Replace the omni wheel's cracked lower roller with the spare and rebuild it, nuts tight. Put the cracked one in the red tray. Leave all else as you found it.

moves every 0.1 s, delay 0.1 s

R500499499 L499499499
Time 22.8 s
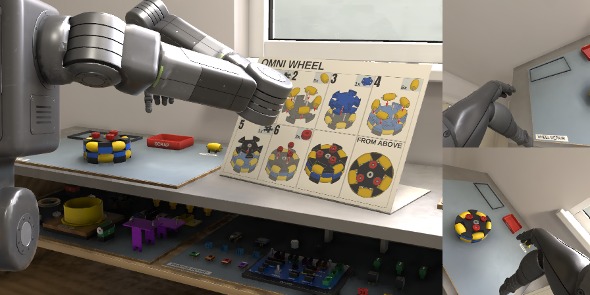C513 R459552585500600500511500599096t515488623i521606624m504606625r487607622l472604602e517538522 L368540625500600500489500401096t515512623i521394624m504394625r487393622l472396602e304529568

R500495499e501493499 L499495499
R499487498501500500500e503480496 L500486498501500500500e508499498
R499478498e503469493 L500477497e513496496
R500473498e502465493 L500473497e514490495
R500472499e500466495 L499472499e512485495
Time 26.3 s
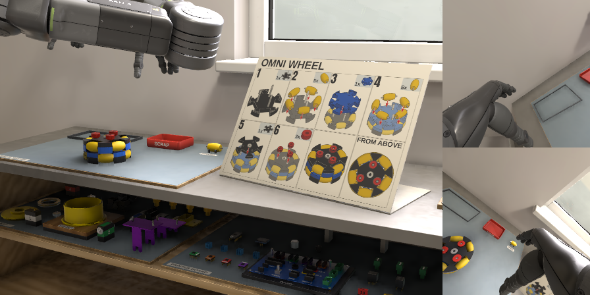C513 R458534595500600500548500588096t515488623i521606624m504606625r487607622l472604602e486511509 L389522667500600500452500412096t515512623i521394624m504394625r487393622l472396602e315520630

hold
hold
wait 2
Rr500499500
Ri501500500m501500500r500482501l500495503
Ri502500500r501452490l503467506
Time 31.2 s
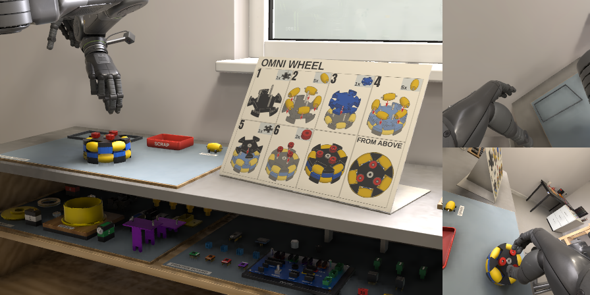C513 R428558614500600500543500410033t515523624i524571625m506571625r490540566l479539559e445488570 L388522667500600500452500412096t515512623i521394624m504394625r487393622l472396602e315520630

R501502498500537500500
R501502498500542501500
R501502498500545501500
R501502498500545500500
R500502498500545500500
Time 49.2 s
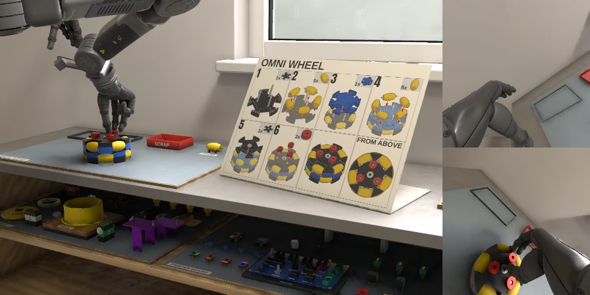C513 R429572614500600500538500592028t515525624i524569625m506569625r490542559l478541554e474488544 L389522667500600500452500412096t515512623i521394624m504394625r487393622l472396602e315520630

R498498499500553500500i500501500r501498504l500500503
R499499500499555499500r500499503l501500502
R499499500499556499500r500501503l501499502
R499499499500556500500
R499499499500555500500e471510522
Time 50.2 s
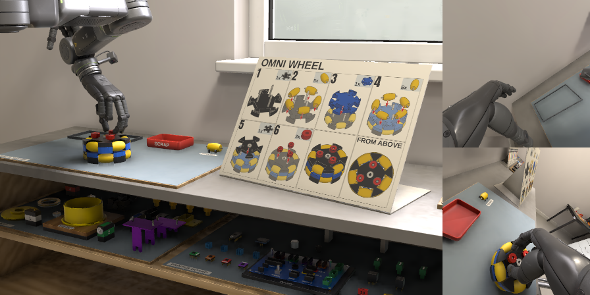C513 R429571614500600500571500430030t515524624i524570625m506569625r490540566l479539560e447497570 L388522667500600500452500412096t515512623i521394624m504394625r487393622l472396602e315520630

R501500498500555500500
R501498499501554500500
R502499498500554500500
R502500498500555500500
R501500498501555500500
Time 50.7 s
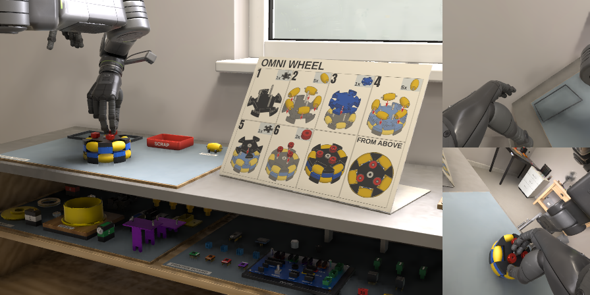C513 R429571614500600500479500402030t515524624i524570625m506569625r490540566l479539560e448502569 L388522667500600500452500412096t515512623i521394624m504394625r487393622l472396602e315520630

R501500498501554500500e534502474
R501500498501554500500
R501500498501555501500
R500500498501555501500
R500500498501555500500
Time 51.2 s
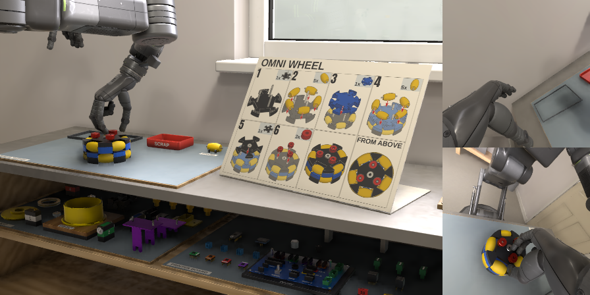C513 R429572614501600500406501465030t515524624i524570625m506569625r490540566l479539560e465504554 L388522667500600500452500412096t515512623i521394624m504394625r487393622l472396602e315520630

R499500498501554500500
R499499499501550500500e521482468
R498499499501546500500
R498500499501537500500
R498500499501527501500
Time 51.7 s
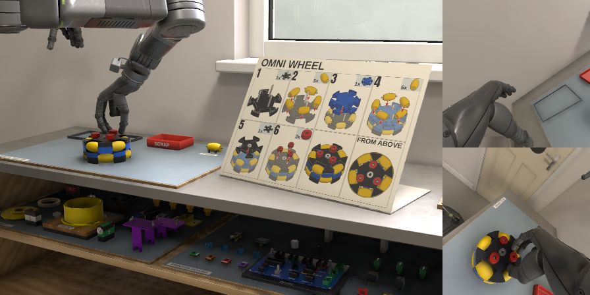C513 R430572614501600499417501555030t515524624i524570625m506569625r490540566l479539560e478496537 L389522667500600500452500412096t515512623i521394624m504394625r487393622l472396602e315520630

R498499499501515501500
hold
hold
hold
Rt500502500i500498500m501499500
R499499499500499499500t500504500i500496500m501496500
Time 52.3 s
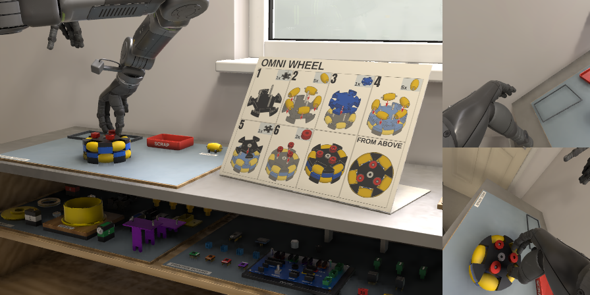C513 R429572614500600500433500575030t515524624i524570625m506569625r490540566l479539560e479490536 L389522667500600500452500412096t515512623i521394624m504394625r487393622l472396602e315520630

Ri500496500
R500499499500499500500t500503500i500496500m500496500
R500499499500498500500t500503500i500496500m500496500
R500498499500497500500t500503500i500496500
R499498499500496500500t500503500i500497500m500497500
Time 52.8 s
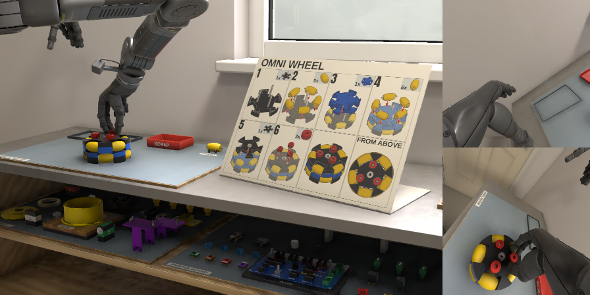C513 R429572614500600500432500573020t515529624i524564625m507564625r490540566l479539560e479490536 L389522667500600500452500412096t515512623i521394624m504394625r487393622l472396602e315520630

R499499499500495500500t500499500i499500500m499500500
R499499499500488500500t500504499i499498499m499498499r500500499l500500499
R500499499500479500500t501510497i499496498m500496498r500500497l501500497
R500499499500468500500t501513496i499494498m500494498
R500499499500459500500t501511497r500500497l501500497
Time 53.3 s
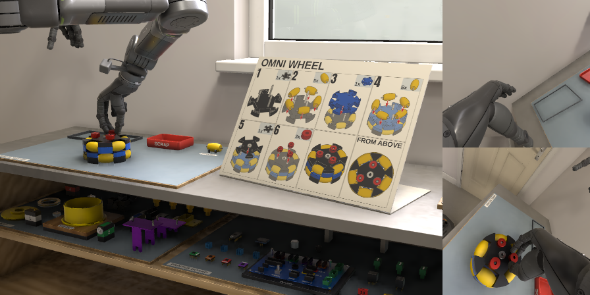C513 R429572614500600500419500559015t515532624i523562625m506562624r491540565l479539559e479496536 L389521667500600500452500412096t515512623i521394624m504394625r487393622l472396602e315520630

R500499500500452500500i499493498r500500497l500500498
R500499500500447500500t500510497m500494498l500500498
R499499499500445500500r499500497l500500498
R499499499500445500500l500501498
R499499499500444499500r500501497l500501498
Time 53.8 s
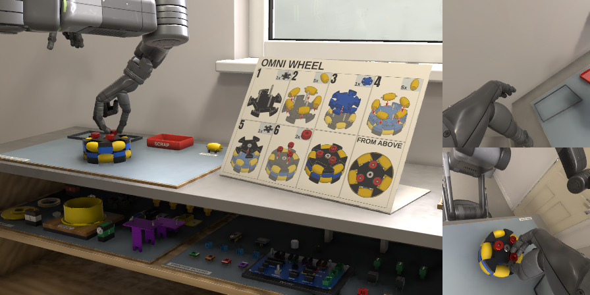C513 R429572614500600500403500476014t516532624i523562625m506562625r490540560l479539555e468505551 L389522667500600500452500412096t515512623i521394624m504394625r487393622l472396602e315520630

R499499499500444499500
R500499499500444499500m500496498r500501498l500501498
R500499499500444498500
R500499499500444498500e473489517
R500499499500444499500i499495499r500501499l500501499
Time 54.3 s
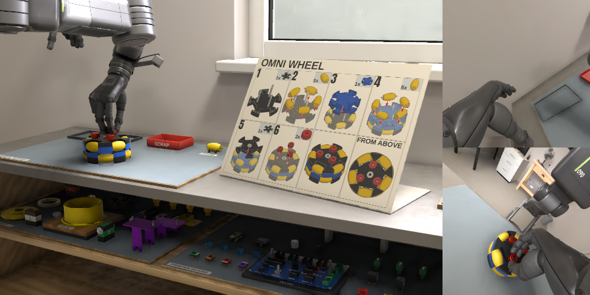C513 R429572614499600500468500405014t516532624i523561625m506561624r490541557l478541552e449504568 L388522667500600500452500412096t515512623i521394624m504394625r487393622l472396602e315520630

R500499499500444499500
R500499498501445499500
R500499498501444499500t499512497i499493498m500495499r499502500
R501499498501443499500
R501499499501443499500
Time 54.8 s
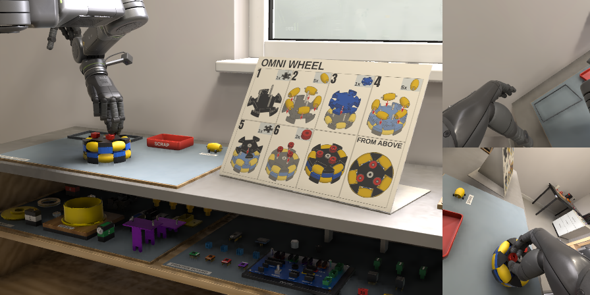C513 R428572614499600500563500422014t516532624i523562625m506561624r490542556l478542551e445496570 L388522667500600500452500412096t515512623i521394624m504394625r487393622l472396602e315520630

R500499499501445499500
R500499498500444500500
R501500498500445500500e525488481
R501500498500445500500
R501499498500445500500
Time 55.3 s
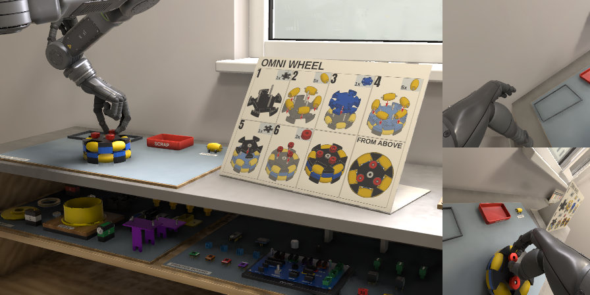C513 R429572614500600500599500513014t515532624i523561625m507561625r490543556l478542551e454487564 L388522667500600500452500412096t515512623i521394624m504394625r487393622l472396602e315520630

R501500498500445500500
R501500499501446501500
R501499499500450501500e530498464
R501500499500455500500e528509466
R501500499501463500500e522511471
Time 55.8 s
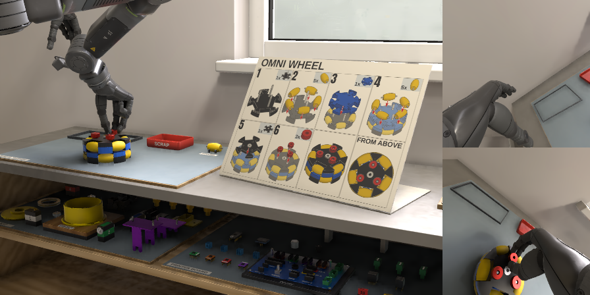C513 R429572614500600499544500590014t515532624i523561625m507561625r489543556l478542551e469482549 L389522667500600500452500412096t515512623i521394624m504394625r487393622l472396602e315520630

R501500499501472501500e515510479
R500499500500485501500
hold
hold
Rt499508498i500496499m499497499r500500499
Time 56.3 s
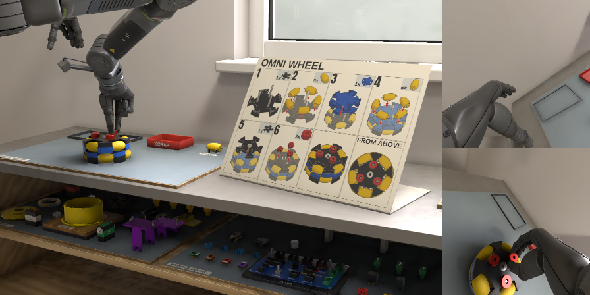C513 R429572614501600500503500600014t515532624i523561625m507561625r489543556l478542551e476484540 L389522667500600500452500412096t515512623i521394624m504394625r487393622l472396602e315520630

Rt499506498i500497499m500498499
R500500499t500502500i500499500m500499500r500500499
R500500499500501500500t501500500i499500500m501500500r500500501
R500499499500502500500t500499500i499501500m500501500
R500499499500503500500t500499500i500502500m500502500
R500499499500504500500t500498500i500503500m500503500
R500498499500507500500t500495500i500506500m500507500r500499501l500499501
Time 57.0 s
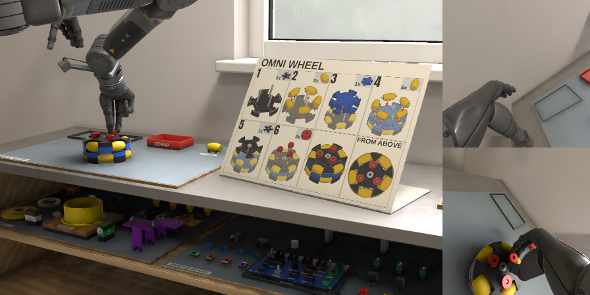C513 R429572614500600500507500600018t516530624i523563625m506562625r490543557l478542551e476485540 L389522667500600500452500412096t515512623i521394624m504394625r487393622l472396602e315520630

R499498499501514500500r500498504l501497503
R499498499501522500500t500496500r500500504l500499504
R499498499500532500500r500499505l501498505
R499498499499540500500m500501500r500500503l501500503
R498498500499547500500
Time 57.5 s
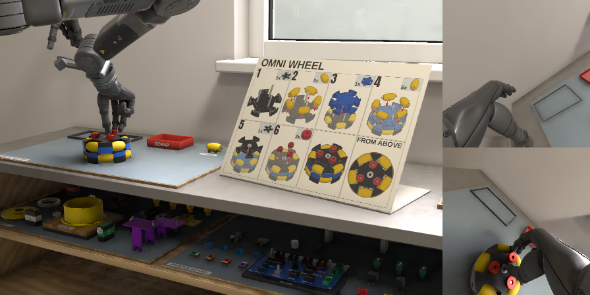C513 R429572614500600500539500592030t515524624i523569625m507569625r490542561l478540555e474488544 L389521667500600500452500412096t515512623i521394624m504394625r487393622l472396602e315520630

R498498500500553499500r500500502l500500502
R499498499500555499500
R499499499500556499500i500501500l500500502
R499499500499555500500r500499501
R499500499499555500500e471510523
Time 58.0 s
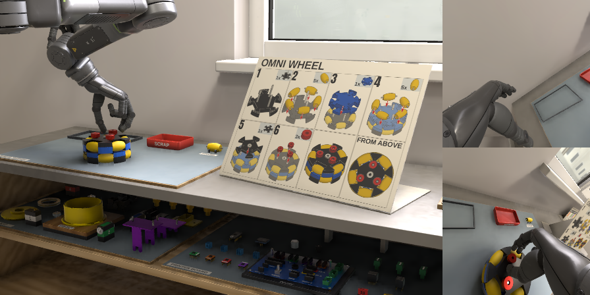C513 R429571614500600501597500523031t515524624i523569625m507570625r490542564l478539558e460496560 L388522667500600500452500412096t515512623i521394624m504394625r487393622l472396602e315520630

R500500499499556500500r500499501e471499521
R500499500500555499500e473492517
R500498500500555500500e478498513
R501498500500554500500r500500501
R501499499500554500500
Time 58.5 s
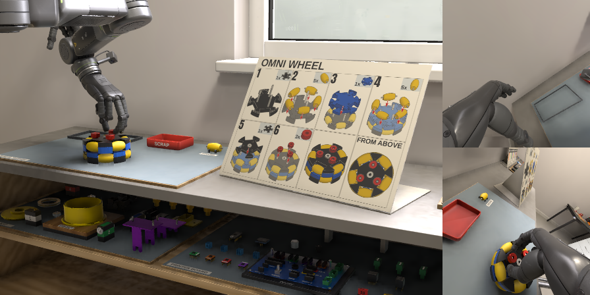C513 R429571614500600500571500430031t515524624i523570625m507570625r490540565l478539559e447497570 L388521667500600500452500412096t515512623i521394624m504394625r487393622l472396602e315520630

R501500498500554500500
R501499499501555500500
R502499499501555500500
R501499498500554500500
R501500498500555500500
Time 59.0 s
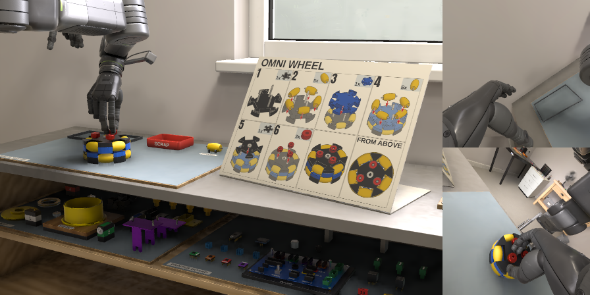C513 R429571615500600500479500402031t515524624i523570625m507570625r490540566l478540559e448504568 L388522667500600500452500412096t515512623i521394624m504394625r487393622l472396602e315520630

R501500498501555500500
R501500498501554500500
R501500498501555501500e540500461
R501500498501555501500
R500499498501555500500
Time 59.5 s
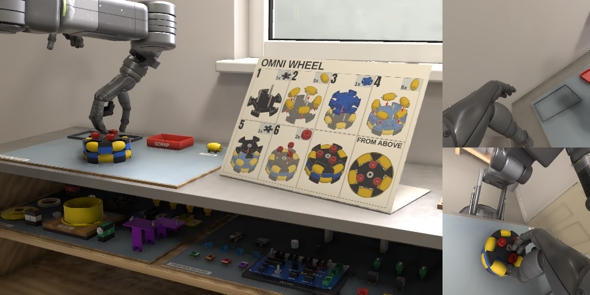C513 R429572614501600499406500465031t515524624i523570625m507570625r490540566l478540559e465507554 L389522667500600500452500412096t515512623i521394624m504394625r487393622l472396602e315520630

R499500498501554500500
R499500498501550500500
R499500499501545500500
R498499499502536500500
R498499499501527500500
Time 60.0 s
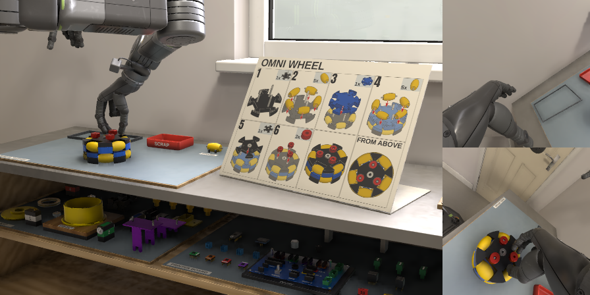C513 R429572614501600499417501555031t515524624i523570625m507570625r490540566l478540559e479501535 L389521667500600500452500412096t515512623i521394624m504394625r487393622l472396602e315520630

R498499499501515500500
R498499499500505500500
R499499499500501500500
hold
hold
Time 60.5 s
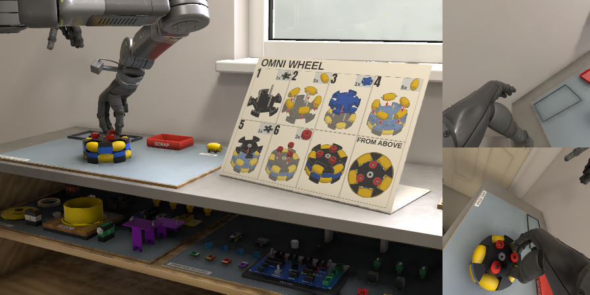C513 R429572614500600500433500575031t515524624i523570625m507570625r490540566l478540559e480496533 L389522667500600500452500412096t515512623i521394624m504394625r487393622l472396602e315520630

R499499499500499500500t500503500i500497500m500497500
Rt500505500i500495500m500495500
R499499499500499500500m500495500
R499498499500499500500t499505500i500495500m500495500
R499498499500498500500t499504500i500495500m500495500
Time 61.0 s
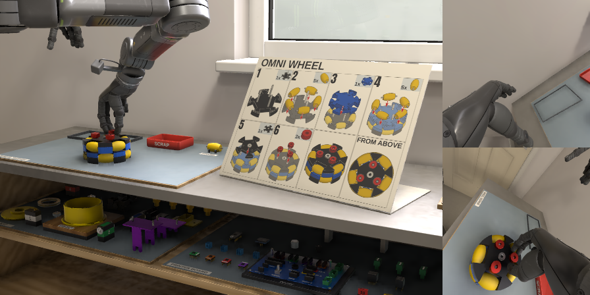C513 R429572614500600500433500574023t516528624i523566625m507566625r490540566l478540559e480497533 L389522667500600500452500412096t515512623i521394624m504394625r487393622l472396602e315520630

R500498499500497500500t500501500i500499500m500499500
R500499499500497500500t501506498i500498499m500497499r500500499
R499499499500495500500t501511496i500495498m499495497r500500497l501500498
R499499499500487500500t501513496i499493498m499493497
R499498499500478500500r500500497l501500497
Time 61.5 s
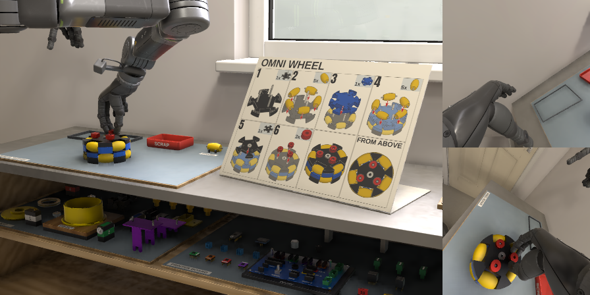C513 R429572614500600500429500570015t515532624i524563625m506562625r490540565l479540559e480498533 L389522667500600500452500412096t515512623i521394624m504394625r487393622l472396602e315520630

R499498499500468500500r500500497
R500498500500459500500i499493498r500500497l500500498
R500499500500452500500r500500497l500500498
R499499500500447500500t500511497r500500497l500500498
R499499499500445500500
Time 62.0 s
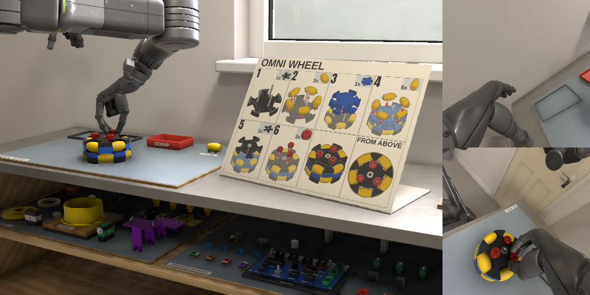C513 R429572614500600500401500515014t516533624i523562625m506561624r490540561l479540555e474506542 L389522667500600500452500412096t515512623i521394624m504394625r487393622l472396602e315520630

R499498499500444500500t499511497r500501497l500501498
R499498499500444499500
R499499499500444499500
R499499499500444499500t499512496m501496499r500501499l500501499
R499499499500444499500
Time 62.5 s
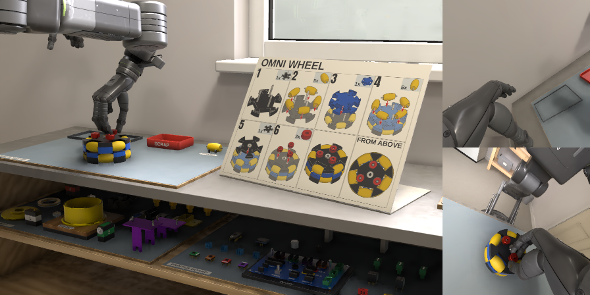C513 R429572614499600500434500425014t516532624i523562625m505560624r490541557l478541552e456507562 L389522667500600500452500412096t515512623i521394624m504394625r487393622l472396602e315520630

R500499499500444498500
R500498499501444498500m500497498r499501499
R500499499501444499500e491484507
R500499499500444499500
R501499498500444499500
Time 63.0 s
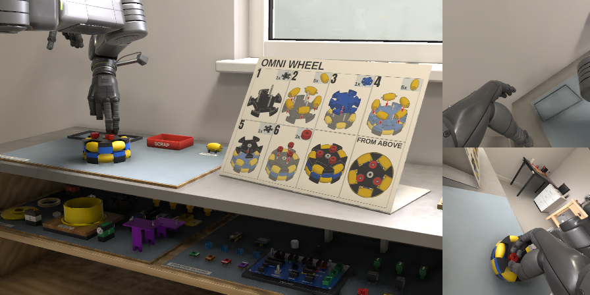C513 R428572615499600500528501404014t516532624i523562625m506561625r490542556l478542551e445502570 L388522667500600500452500412096t515512623i521394624m504394625r487393622l472396602e315520630

R501499498500445499500
R501498498500445500500
R501498498501445500500
R501499498501445500500
R501499498500445500500e525486481
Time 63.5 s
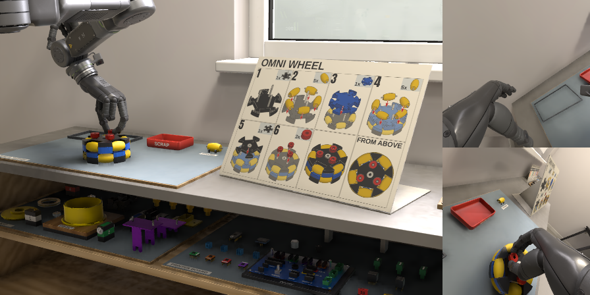C513 R428572614500600500596500473014t516532624i523562625m506561624r490542556l478542551e450492567 L388522667500600500452500412096t515512623i521394624m504394625r487393622l472396602e315520630

R501499498500445500500e529491476
R502499498500445500500
R502499498501444500500
R502499498501446501500t498512496m500496499r500501500
R501499499500449501500
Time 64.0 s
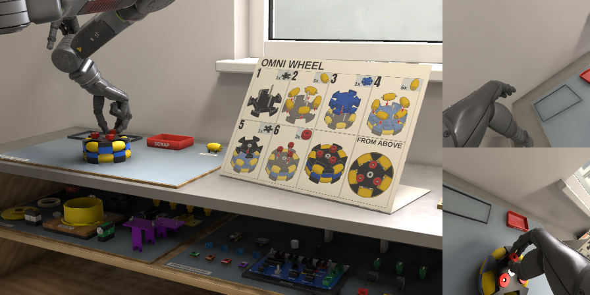C513 R428572614501600500574500567014t516532624i523562625m506561624r490542556l478542551e464485555 L388522667500600500452500412096t515512623i521394624m504394625r487393622l472396602e315520630

R501499499500455500500e523497469
R501499499501463501500e520505472
R502499499501472501500e517512476
R502499500501485501500
R501499500
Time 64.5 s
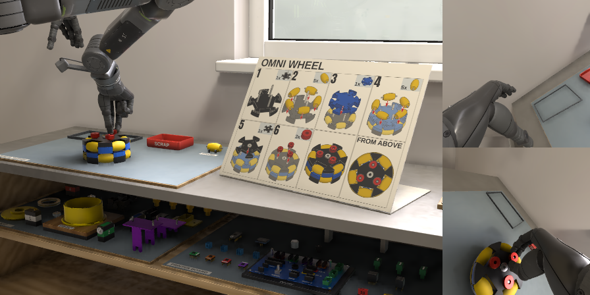C513 R428572614501600500508500600014t515533624i524562625m507561625r490543556l478542551e475485541 L389522667500600500452500412096t515512623i521394624m504394625r487393622l472396602e315520630

hold
hold
Rt499506499i500497499m500498499
R501499500500501500500t500501500i500501500m500500501
R501499500500502500500t500499500m500501500
R500499499500502500500t500499500i500502500m500502500
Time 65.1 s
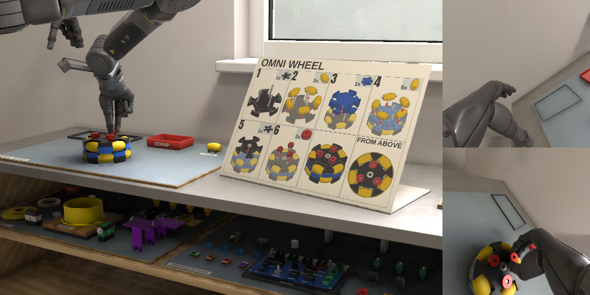C513 R429572614500600500504500600015t515532624i524563625m507561625r490543556l478542551e476486539 L389522667500600500452500412096t515512623i521394624m504394625r487393622l472396602e315520630

R500498499500504500500t500498500i500502500m500503500
R499498499500507500500t500498500i500503500m500503500
R499498499500514500500t500494500i500505500m500506500r500498503l500499501
R499498499500522500500r500497504l501497503
R499498499500532500500r500498506l501498505
